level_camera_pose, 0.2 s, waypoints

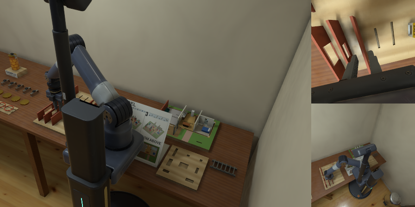R -514 973 1268, 0 100 0, 91 0 -41, 26. Base. Camera 1062, 5 57 82, 100 -8 0
R371743567500600500591500459026 B500500500

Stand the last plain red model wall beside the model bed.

R372743567500600500591500459026 B501501500
